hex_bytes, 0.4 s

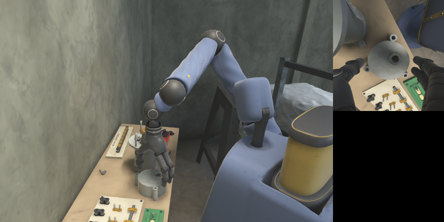R -31 617 869, 0 100 1, 76 0 -65, 122, tips 0 -73 177, 15 71 178, -15 71 178. Base. Camera 695, 1 38 93, 100 -4 0

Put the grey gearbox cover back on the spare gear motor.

7F87FB95080080080032E800800800800800800800800800800800800
